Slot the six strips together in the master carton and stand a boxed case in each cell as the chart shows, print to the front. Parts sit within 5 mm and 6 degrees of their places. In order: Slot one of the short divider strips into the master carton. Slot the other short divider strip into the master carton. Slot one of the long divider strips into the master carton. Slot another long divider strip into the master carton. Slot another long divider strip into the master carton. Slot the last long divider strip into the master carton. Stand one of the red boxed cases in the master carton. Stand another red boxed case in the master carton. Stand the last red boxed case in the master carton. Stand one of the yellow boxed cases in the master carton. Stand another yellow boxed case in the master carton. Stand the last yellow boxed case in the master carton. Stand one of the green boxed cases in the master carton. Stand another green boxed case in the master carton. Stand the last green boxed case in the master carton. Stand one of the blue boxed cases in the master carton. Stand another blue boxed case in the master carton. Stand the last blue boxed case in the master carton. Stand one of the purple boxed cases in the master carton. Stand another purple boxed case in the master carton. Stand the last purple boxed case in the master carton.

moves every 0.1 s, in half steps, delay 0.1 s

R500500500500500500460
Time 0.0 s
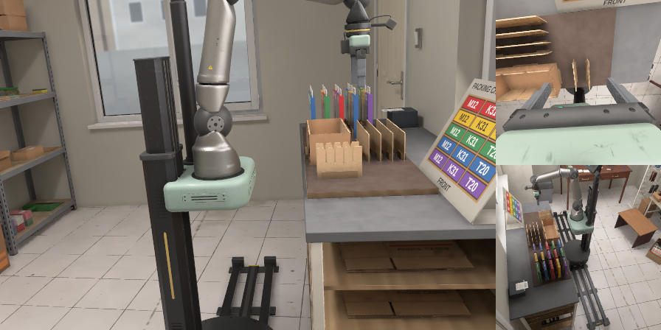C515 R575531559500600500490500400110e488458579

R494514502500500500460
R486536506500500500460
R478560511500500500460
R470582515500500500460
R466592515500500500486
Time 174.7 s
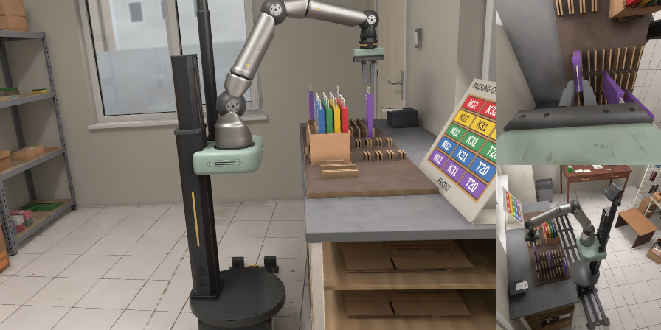C515 R615542689500600500400500509016e526469682

R500540498
R500542500
R500532500
R500516500
hold
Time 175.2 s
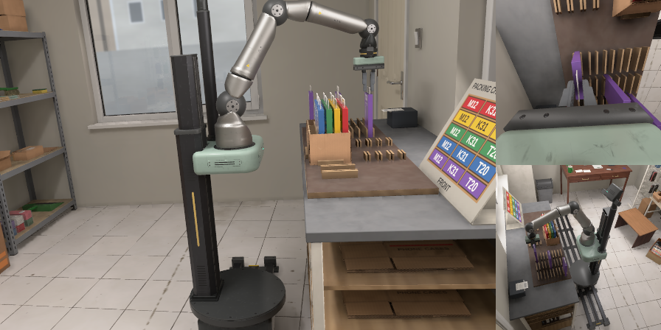C515 R615550689500600500400500509016e527470682

R500500500
R500500500500500500484
hold
hold
hold
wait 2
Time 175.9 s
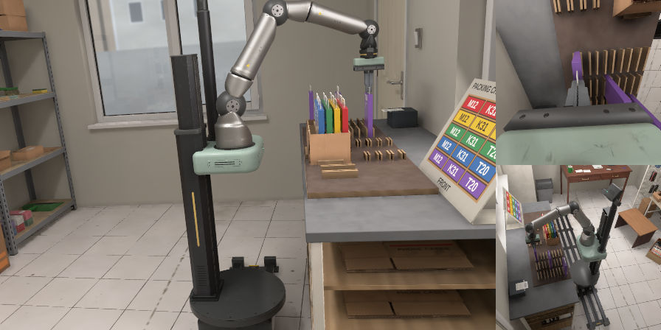C515 R615550689500600500400500509001e528470682

R500474500
R500446500
R498430498
R494426494
R484422482
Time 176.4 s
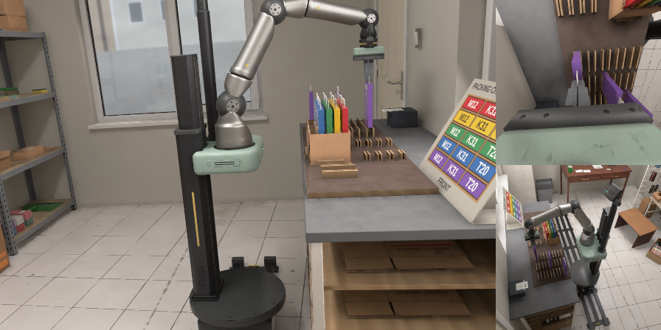C515 R614536688500600500400500509001e525468682

R473420465
R461424451
R451426445
R448428441
R446432437
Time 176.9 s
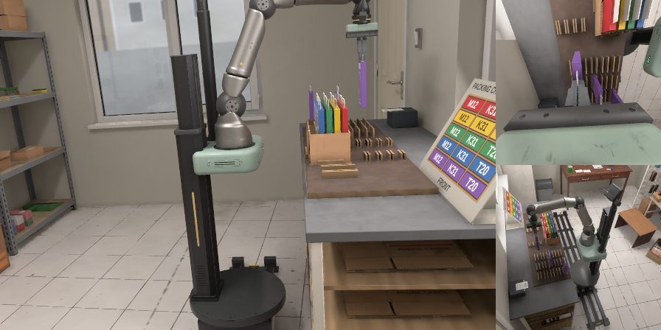C515 R605517677500600500400500509001e516464678

R446434435
R444436434
R442440434
R438442434
R432452434
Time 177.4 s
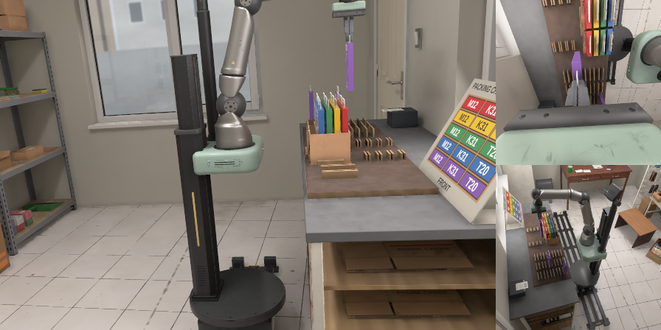C515 R587498657500600500400500509001e500459673

R426462434
R420474434
R418486434
R416496434
R418504434
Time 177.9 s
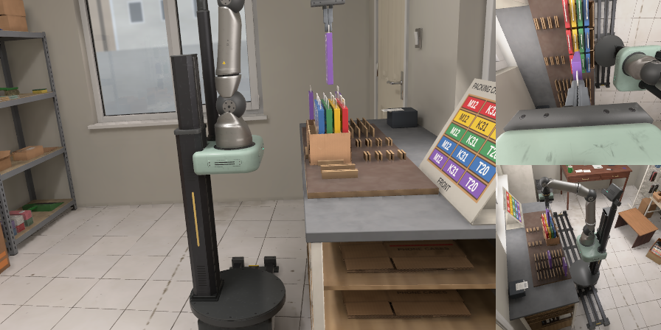C515 R564492638500600500400500509001e484457672

R424516432
R432532428
R448550427
R464564427
R480574427
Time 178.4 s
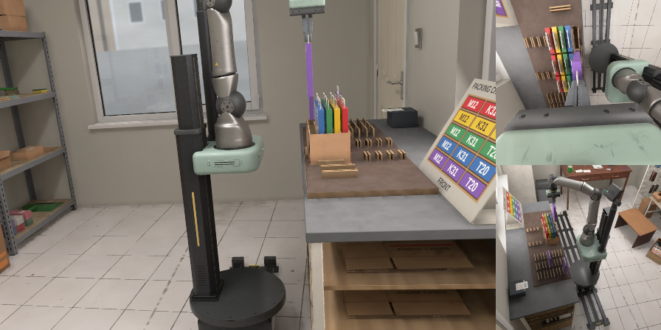C515 R548503618500600500400500509001e476457672

R490578430
R500572436
R505560446
R509544462
R509526476
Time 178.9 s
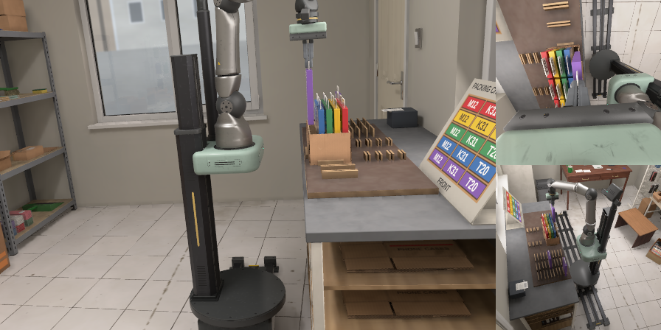C515 R547521602500600500400499509001e486457668

R506512488
hold
hold
hold
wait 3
R500514502
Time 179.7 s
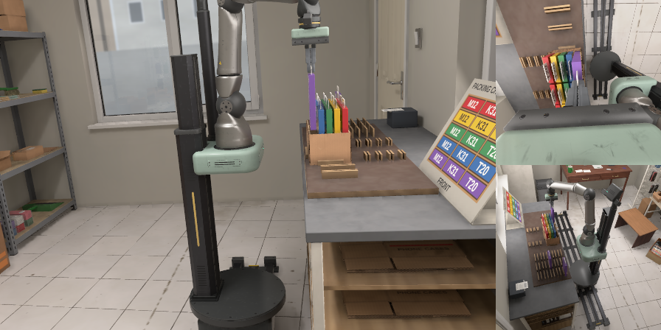C515 R548522601500600500400500509001e488457668

R502528502
R502536500
R500544500
R498562500
R500576500
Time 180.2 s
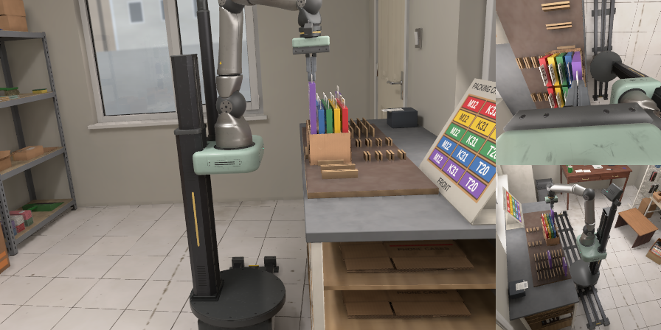C515 R548530601500600500400500509001e489457667

R500572500
R500560500
R500542500
R500528500
hold
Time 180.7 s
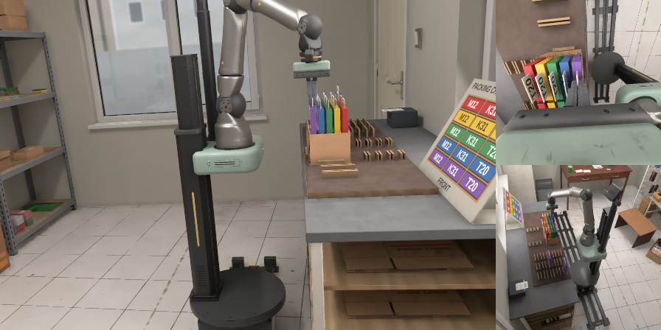C515 R548549601500600500400500509001e494458665

R500502500
hold
hold
R500502500500500500515
hold
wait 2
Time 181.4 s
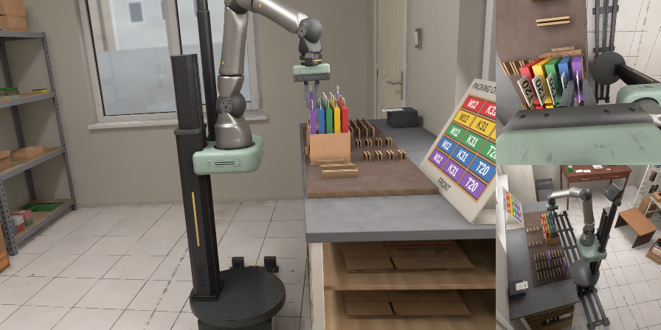C515 R548550601500600500400500509016e494458665

R500486500
R500462500
R502448506
R502446512
R503452534
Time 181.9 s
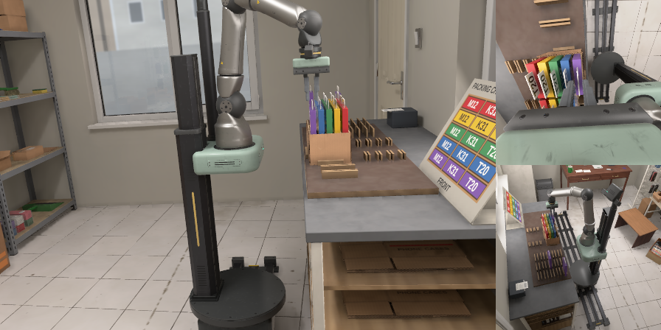C515 R549541602500600500400500509016e490457667

R506462566
R510474590
R511488600
R513498604
R513502606
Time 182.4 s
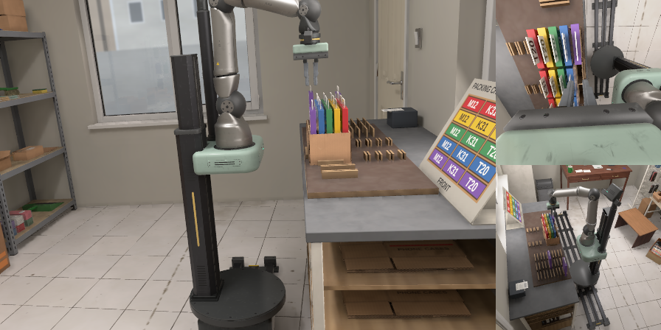C515 R551534623500600500400500509016e476457672

R511504606e460504503
R511504606
R513504606
R513506606
R511506604
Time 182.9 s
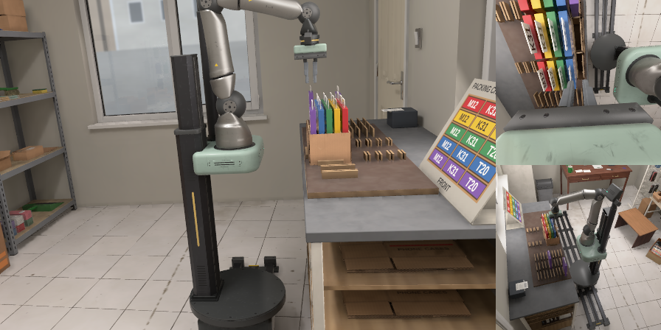C515 R555535653500600499400500509016e468457674

R511506604
R511506606
R513506606
R513506604
R513508604
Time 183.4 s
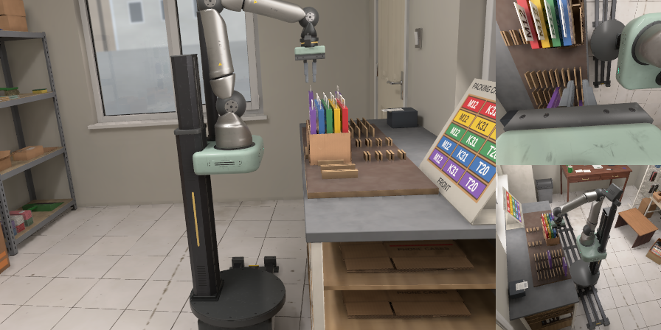C515 R558536683500600499400500509016e471457675

R511506606
R511506606
R513506604
R513508604
R511508606
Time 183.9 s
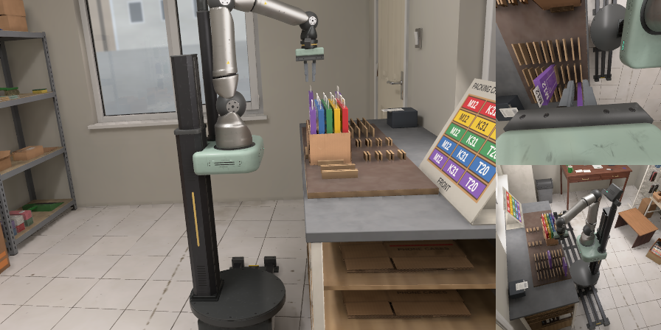C515 R561538712500600499400500509016e483457678

R511510606
R511510598
R512512588
R508510568
R505508546
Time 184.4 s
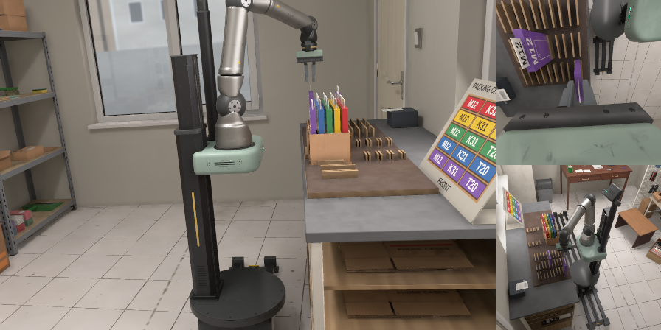C515 R564541739499600499400499509016e498459685

R501504524
R502502510
hold
hold
hold
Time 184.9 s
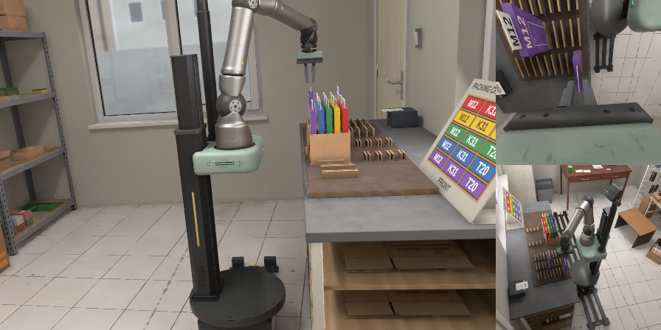C515 R565542744500600500400500509016e500459686

hold
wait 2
R500520500
R500540498
R500542498
R498532500
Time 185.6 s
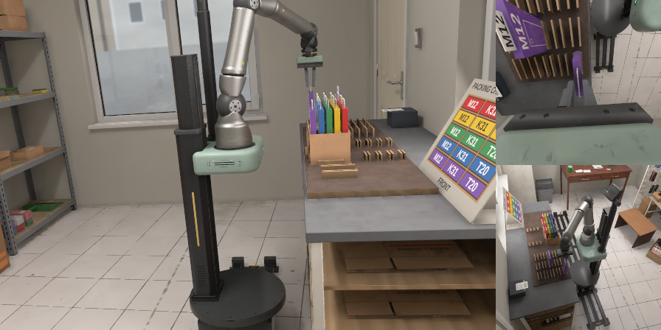C515 R565548744500600500400500509016e501460687

R500518500
hold
hold
R500498500500500500484
hold
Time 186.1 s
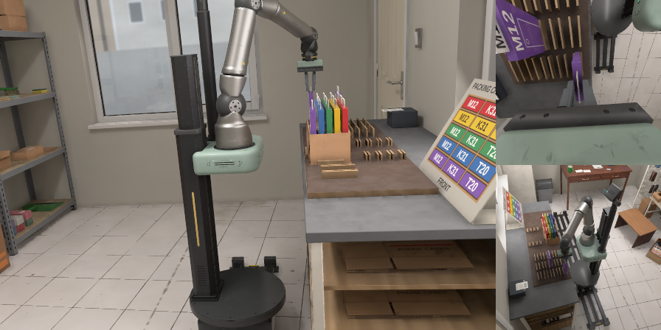C515 R565551743500600500400500509011e502460687

hold
hold
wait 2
R500476500
R500448500
R498434498
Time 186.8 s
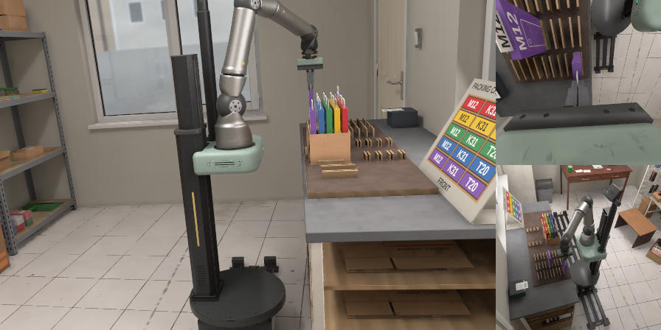C515 R565547744500600500400500509001e501460687

R498430496
R496436482
R493444462
R488454434
R484462414
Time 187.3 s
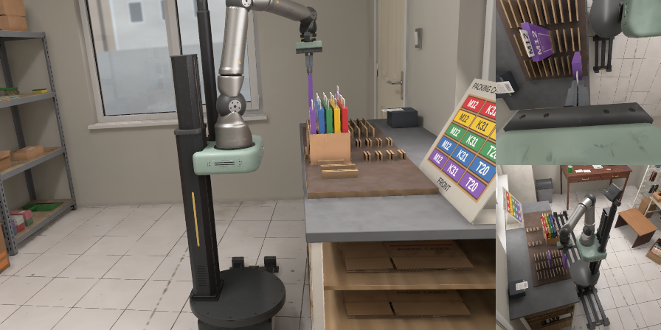C515 R563528735500600500400500509001e491458682

R485470402
R483476400
R483480400
R483482398
R483482398
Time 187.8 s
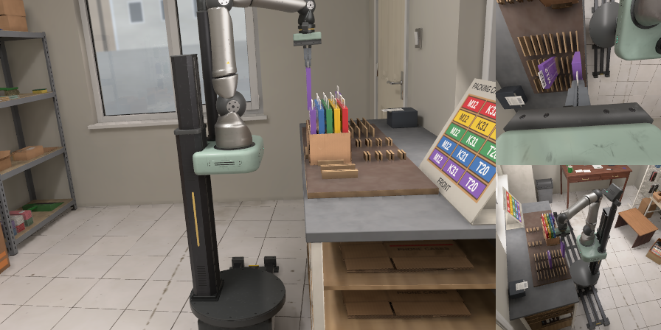C515 R559522710500600500400500509001e477457677

R483484400
R483486400
R483486398
R483486396
R483490398e478504489
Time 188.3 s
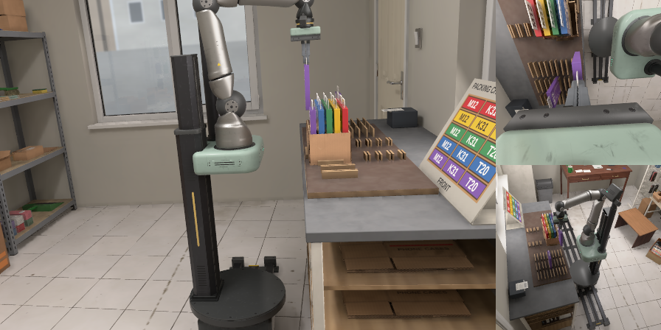C515 R553518678500600500400500509001e463458674

R485494398
R485496396
R487502396
R489506398
R493510398
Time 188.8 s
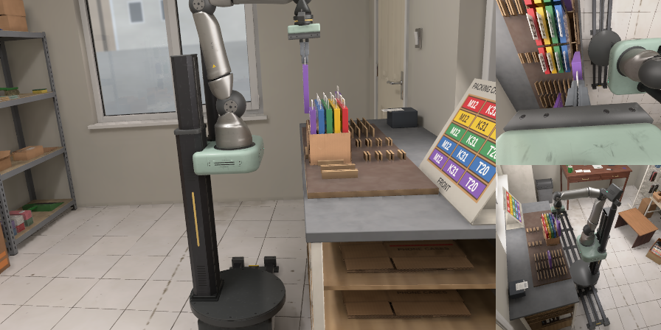C515 R549517649500600500400500509001e462458673

R497514398
R502518408
R508518424
R509514446
R509510466
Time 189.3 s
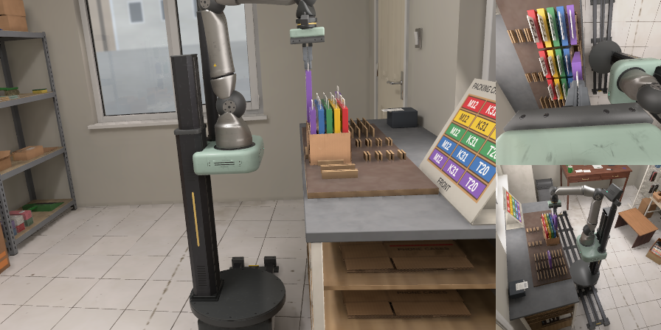C515 R550522626500600500400500509001e472457672

R502504484
hold
hold
R502500502
hold
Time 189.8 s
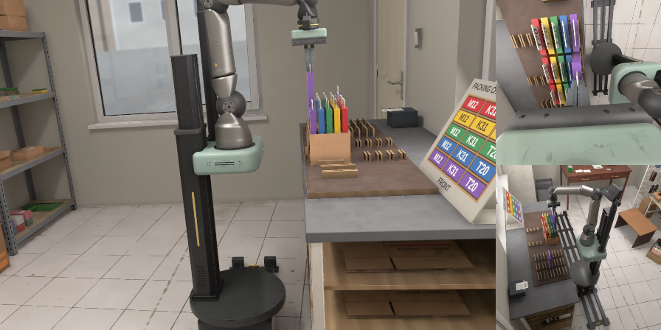C515 R550522624500600500400500509001e474457671

hold
hold
R500514500
R502528500
R502538502
R502544502
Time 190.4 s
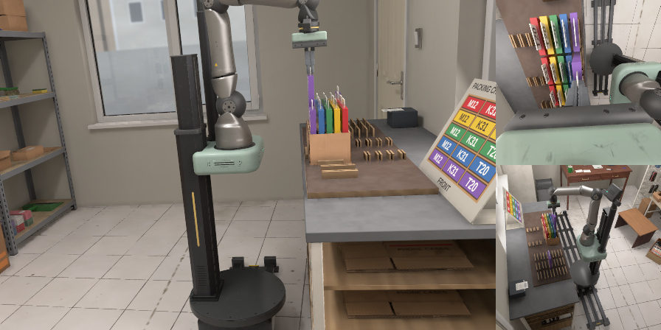C515 R551527625500600500400500509001e474457671

R500562500
R500576500
R500572500
R500560500
R500542500
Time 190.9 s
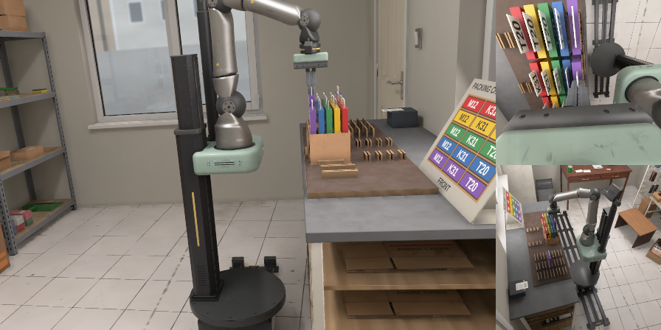C515 R551545625500600500400500509001e480457671

R498526500
R498512500
hold
hold
R500502500500500500515
hold
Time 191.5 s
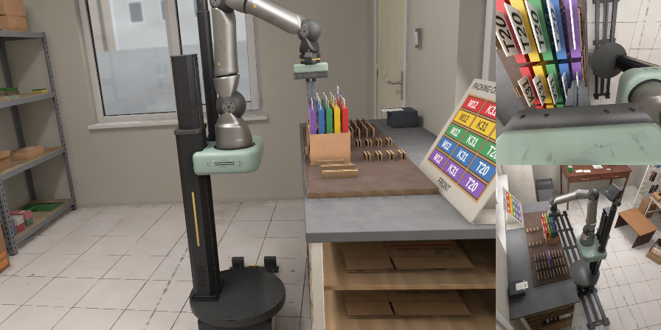C515 R551549625500600500400500509001e481457671

hold
hold
R500486500
R502462500
R502446504
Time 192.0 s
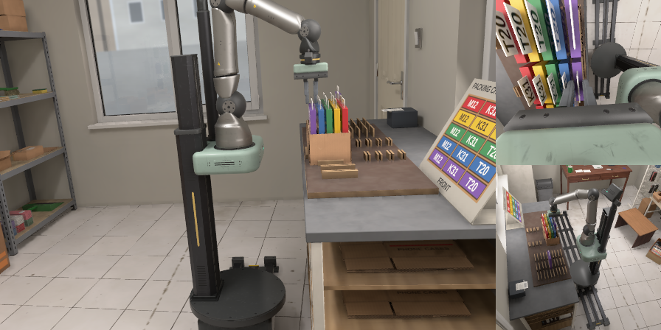C515 R551547625500600500400500509016e479457671

R504442512
R513450534
R528464565
R540478587
R541492597
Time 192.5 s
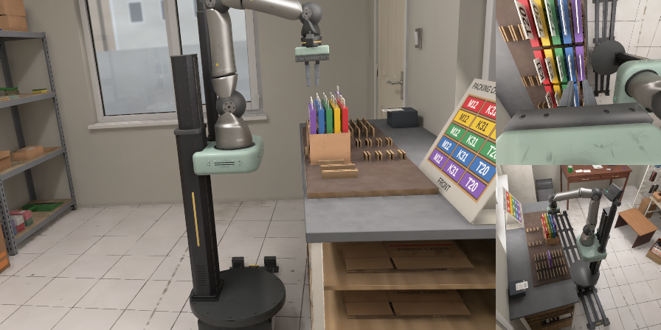C515 R555534635500600500400500509016e475457672

R541502601
R543506601
R543508601
R543508601
R543508601
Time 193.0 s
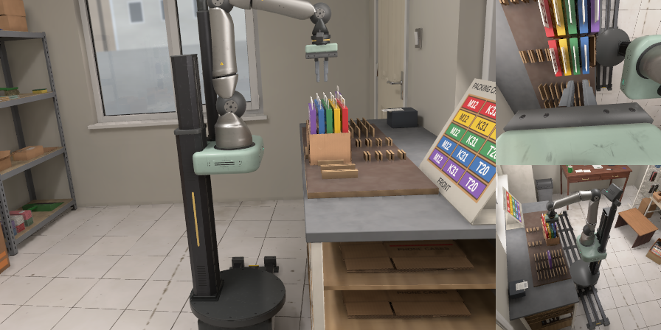C515 R566535660499600499400500509016e479457673

R543510599
R543512599
R541512601
R541512601
R543512599
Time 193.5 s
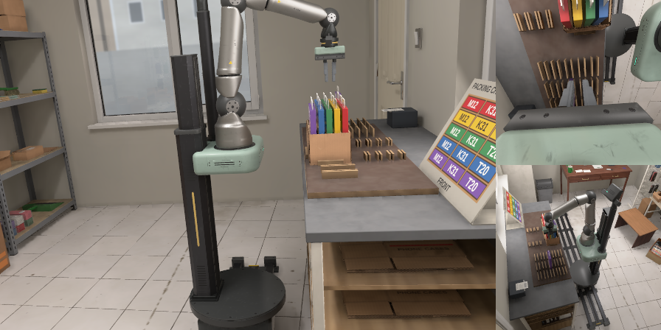C515 R579538692499600499400499509016e495458678

R541514595
R536514587
R528512567
R519508545
R511504524
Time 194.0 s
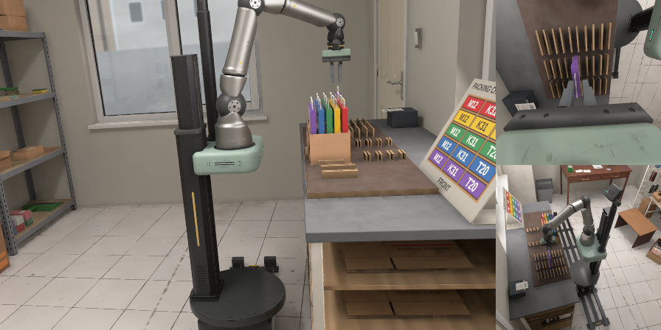C515 R589541714499600500400499509016e508461684

hold
hold
hold
R500500500
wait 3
R500522500
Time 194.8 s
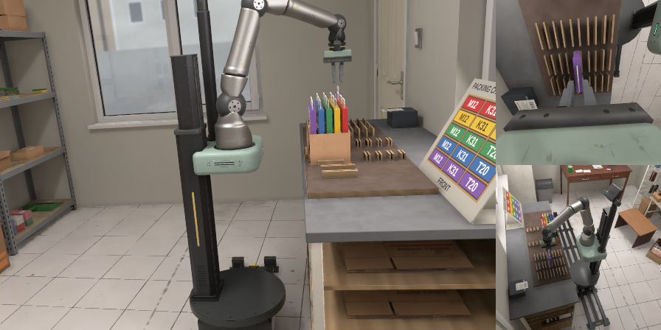C515 R590542716500600500400500509016e508462685

R500540500e506502510
R500542500
R498532500
R500518498
R500504500
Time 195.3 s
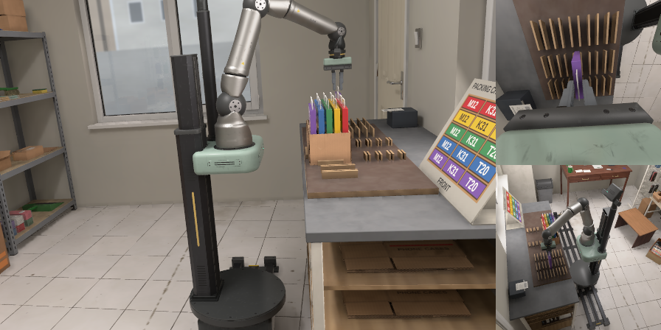C515 R590551716500600500400500509016e510462686

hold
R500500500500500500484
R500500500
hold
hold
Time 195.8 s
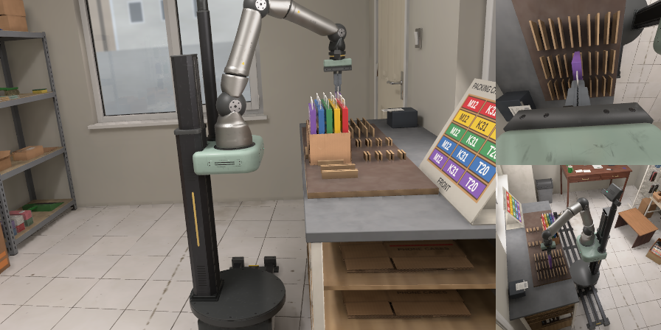C515 R590551716500600500400500509001e510462686

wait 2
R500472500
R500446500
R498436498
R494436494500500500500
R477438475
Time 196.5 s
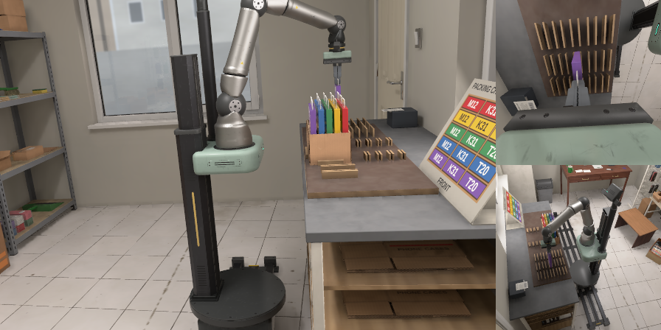C515 R590541716500600500400500509001e507461685

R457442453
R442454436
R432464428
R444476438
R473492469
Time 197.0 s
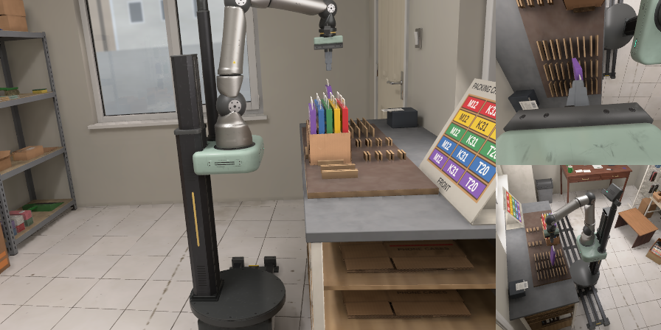C515 R576526701501600500400501509000e487457677

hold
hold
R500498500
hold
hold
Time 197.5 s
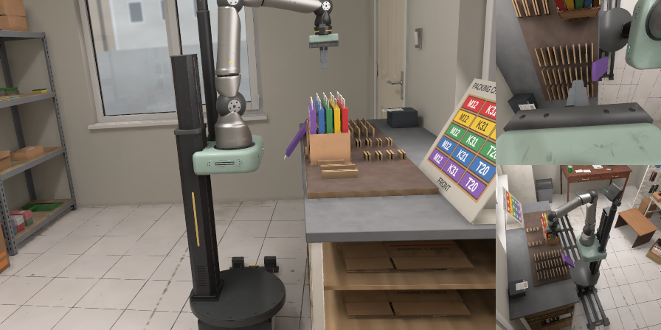C515 R574526699500600500400500509000e487457677

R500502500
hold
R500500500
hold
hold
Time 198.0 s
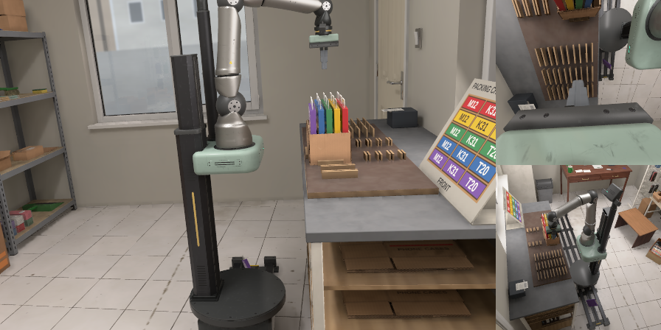C515 R574526699500600500400500509000e487457677

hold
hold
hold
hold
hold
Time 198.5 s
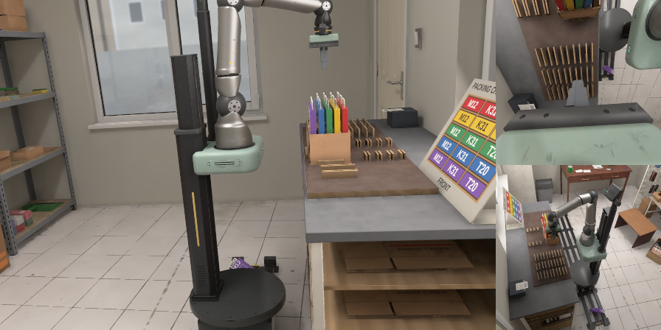C515 R574526699500600500400500509000e487457677

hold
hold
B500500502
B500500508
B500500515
